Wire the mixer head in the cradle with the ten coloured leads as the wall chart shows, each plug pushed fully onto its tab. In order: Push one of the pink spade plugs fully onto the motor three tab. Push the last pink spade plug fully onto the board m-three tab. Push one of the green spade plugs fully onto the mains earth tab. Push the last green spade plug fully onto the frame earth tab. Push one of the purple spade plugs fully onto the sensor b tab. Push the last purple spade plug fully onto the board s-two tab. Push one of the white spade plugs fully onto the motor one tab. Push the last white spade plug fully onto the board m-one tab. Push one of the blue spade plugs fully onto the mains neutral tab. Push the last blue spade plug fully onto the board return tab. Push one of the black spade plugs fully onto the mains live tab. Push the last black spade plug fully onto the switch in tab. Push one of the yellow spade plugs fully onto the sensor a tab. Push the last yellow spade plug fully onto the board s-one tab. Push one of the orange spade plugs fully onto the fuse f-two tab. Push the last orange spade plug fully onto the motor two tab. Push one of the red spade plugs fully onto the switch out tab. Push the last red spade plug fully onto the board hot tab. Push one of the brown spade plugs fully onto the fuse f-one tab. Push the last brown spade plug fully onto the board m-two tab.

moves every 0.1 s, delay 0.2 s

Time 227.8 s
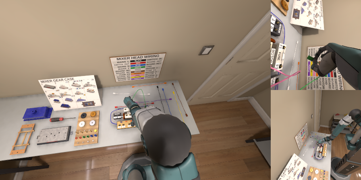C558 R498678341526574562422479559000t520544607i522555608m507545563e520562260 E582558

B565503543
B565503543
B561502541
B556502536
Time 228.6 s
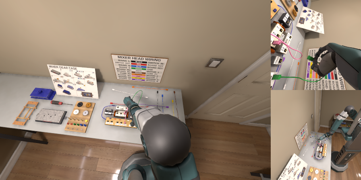C558 R497678341526574562422479558000t520544607i522555608m507545563e518562260 E582558

hold
hold
hold
hold
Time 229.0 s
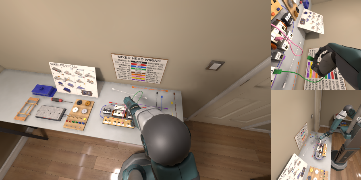C558 R497678341526574562422479559000t520544607i522555608m507545563e519562260 E582558

hold
hold
hold
hold
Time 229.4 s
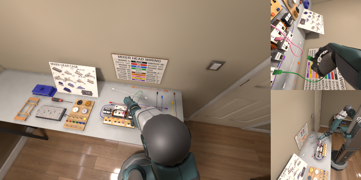C558 R497678341526574562422479559000t520544607i522555608m507545563e519562260 E582558

R499500498503497497500
R497501497507494492500
R495502495511491488500
R495503494514489485500
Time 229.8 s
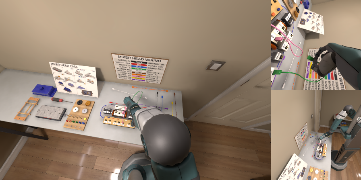C558 R497678341526573563421479557000t520544607i522555608m507545563e519562260 E582558

R495505493515489483500
R495507494515490484500
R496512495513492486500
R497516496510494489500
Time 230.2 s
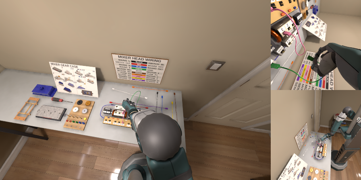C558 R495679339529554579410488542000t520544607i522555608m507545563e516566263 E582558

R498516498506497494500
R499514499503499498500
R499508499501499499500
hold
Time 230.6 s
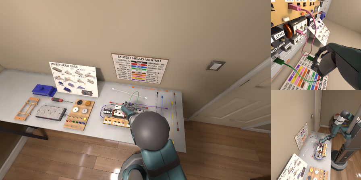C558 R494684338529536588405497532000t520544607i522555608m507545563e513575267 E582558

R500500499
hold
hold
R500504500
R500509500
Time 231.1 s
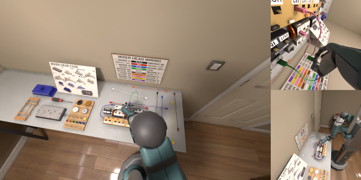C558 R494686338529535589405498532000t520544607i522555608m507545563e512577268 E582558

R500515500501500500500
R500519499502500500500
R500520499
R500518499
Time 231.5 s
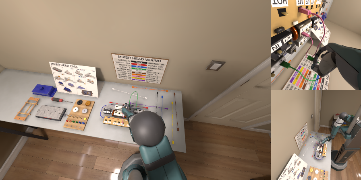C558 R494690338529535589405498532000t520544607i522555608m507545563e512581270 E582558

R500515499
R500512499
R500509500
R500507500
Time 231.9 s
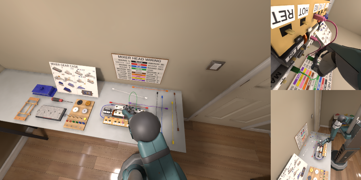C558 R494697338529534590405497532000t520544607i522555608m507545563e511589272 E582558

R500506500
R500505499
R500504499t501516488i500485490
Rt502519486i501483488
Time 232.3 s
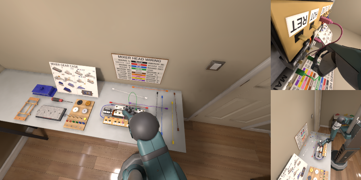C558 R494701338529534590405497532000t520544607i522555608m507545563e510592273 E582558

Rt502521484i502481486
Rt504523481i504478484
Rt505525478i506477481
Rt505526477i506476480
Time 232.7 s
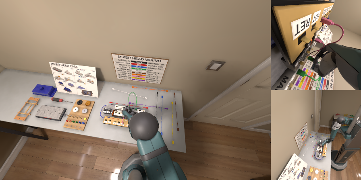C558 R494701338529534590405497532000t518544607i519556608m507545563e510593273 E582558

hold
hold
hold
R500504500
R500506500
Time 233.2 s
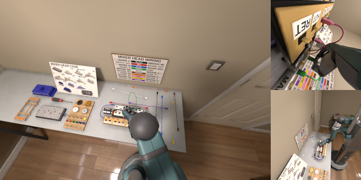C558 R494701338529534590405497532000t518544607i519555608m507545563e510593273 E582558

R501508500
R502510500500500499500
R501511500
R500512500
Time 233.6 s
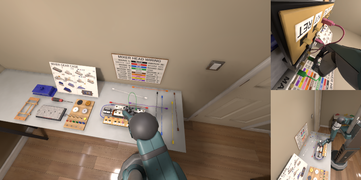C558 R494702338529533590405497532000t518544607i519555608m507545563e510594274 E582558

hold
R501510500
hold
hold
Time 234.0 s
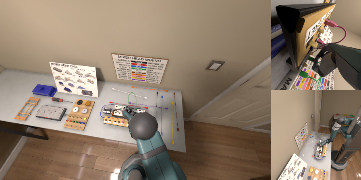C558 R493703338529533590405497532000t517544606i519555607m507545563e510595274 E582558

R501510500
R501512500
R501513500i506476481
R501512500
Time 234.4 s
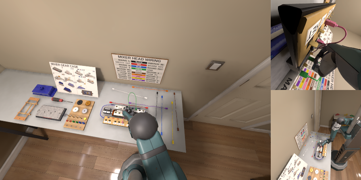C558 R493703338529533590405497532000t517544606i519555607m507545563e510595275 E582558

R500508500
R500503500
R500500500
R500497500
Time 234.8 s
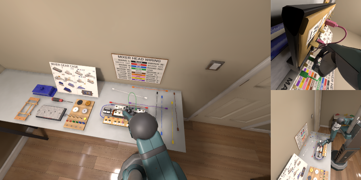C558 R493703338529533590405497532000t517544607i519555608m507545563e510595274 E582558

hold
hold
R500499500
R501500500
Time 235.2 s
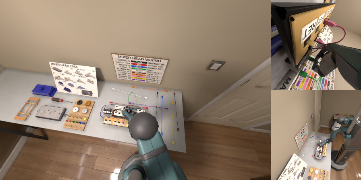C558 R494703337529534590405498531000t517544607i519555608m507545563e510594273 E582558

hold
R500500500
Rt505523481i505478484m500500499
Rt504520484i504481487m500501498
Rt504518487i504483489
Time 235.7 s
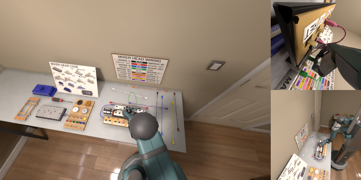C558 R494703338529533590405498532000t517544607i519555608m507545563e510594274 E582558

Rt502511491i502489492m500499501
Rt501498497i500499497m500497507
Rt500488499i499507499m500498512
Rt499486500i498509500
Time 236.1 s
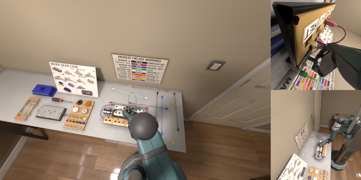C558 R494703338529533590405498531000t518544607i519555608m507545561e510594274 E582558

Rt499488501i498509501m500501506
Rt500495501i498506501
Ri498504500
R499500498t500501500i499502500
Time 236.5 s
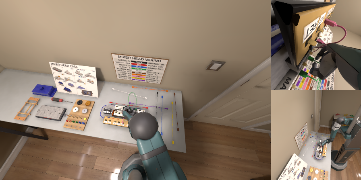C558 R494703338529533590405498532007t517531606i518563607m507543573e510594274 E582558

R498496493500499500500
R496490486i499500501
R495480483498499503500i499499501
R495471484494500506500i500498500
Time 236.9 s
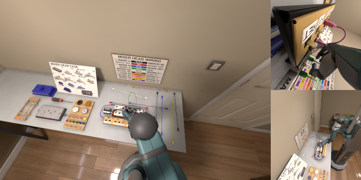C558 R493702336528534590405498531010t517530606i517566608m507544574e510594273 E582558

R497462490488504512500i500497499
R499458495482508517500
R501463500479511520500i500499500
R502471503479513520500
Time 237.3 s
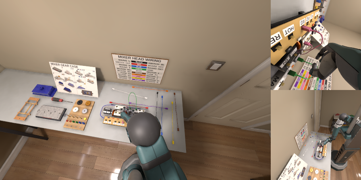C558 R491691330526544586406491533009t517531606i517565608m507544574e510579268 E582558

R502478506480514520500
R502481506481515518500
R502484505483514516500
R501486505486513515500
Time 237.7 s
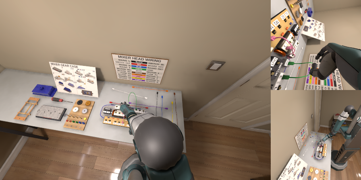C558 R492679330522574563419478554008t517531606i518564608m507544574e516560258 E582558

R501488505488512512500
R502490504489511510500
R502491503491509509500
R501493502493508507500
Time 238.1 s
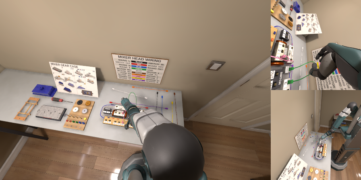C558 R492674331514590541436476573008t517531606i518564608m507544574e519553253 E582558

R501495502495506505500
R500497502496504504500
hold
R500499500
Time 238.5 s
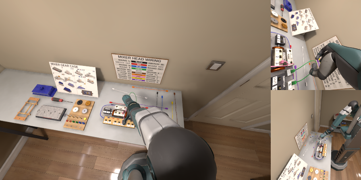C558 R492671332508595530448479583008t517531606i518564608m507544574e521551251 E582558

R500500499500500500500
hold
R501500501499501500500t500504500i500495500
R502503505497504503500t501506498i501493497m500500499
R503507511495508506500t500503500i500496500m500500501
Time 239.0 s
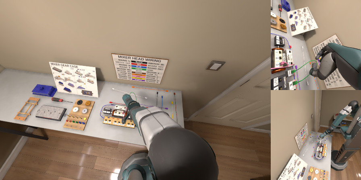C558 R492671332507596528450479584008t517531606i518564608m507544574e521551251 E582558

R505512518491513509500t501507496i502492496m500500499
R508515524488517511500t500499501i500501501m500500501
R509519527486520513500t501504498i501494497m500500499
R510523529486523514500t500497502i499504502m500500501
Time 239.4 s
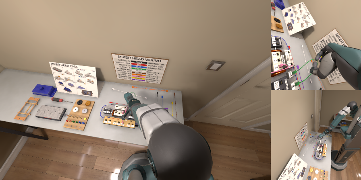C558 R493674337502598519462483591000t518536605i519558607m507544574e521554254 E582558

R511532530487523513500
R510540530488521511500
R509546525491516508500
R507548519495511505500
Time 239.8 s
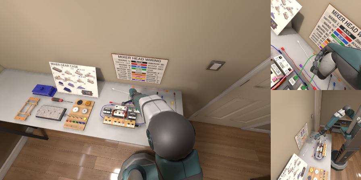C558 R496684348486599500494499600000t518536605i519558607m507544574e522565264 E582558

R505546513
R504542509500502501500
R503536506
R502529505
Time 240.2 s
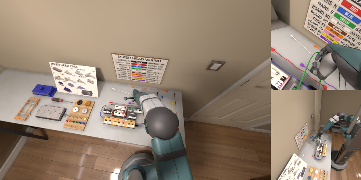C558 R498704356477597493512510599001t518535606i518559608m507544574e523584274 E582558

R502521504501500500500
R501514503m499500500
R500507502
hold
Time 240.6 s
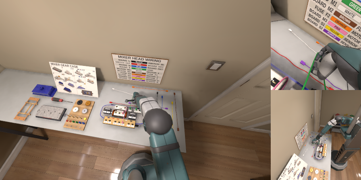C558 R499717359477597494512509599001t518535606i518558607m507543574e523596278 E582558

Ri499502501
Ri499503501m500501502
R499499500i499503502
R499495498
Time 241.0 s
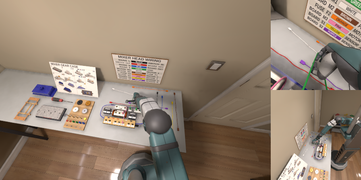C558 R499719359477597494513509599001t518535606i518558607m506543573e523598278 E582558

R498489496
R497483494i499503501
R497476493500499500500
R498470495i500500499m500500499
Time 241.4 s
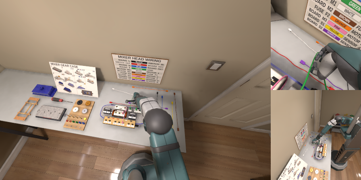C558 R499716358477597495513509599002t518535606i518560609m506544575e523595277 E582558

R497465497i500498499
R497462500500498499500m500499499
R497460501501496498500
R497462501503495497500
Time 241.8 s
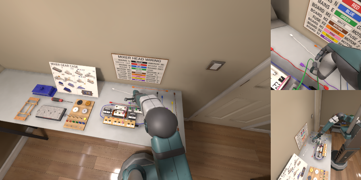C558 R498703356477597495512508599002t518535606i518560608m506544574e523585274 E582558

R497464501504493496500
R497468502504492496500
R496471502504492495500
R496475502504493496500
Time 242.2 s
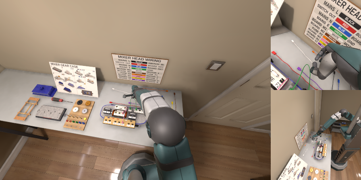C558 R497687357482598497503503600002t518535606i518559608m506543574e523573269 E582558

R497478501504494496500
R498482501503495497500
R498485501502496497500
R499489501502497498500
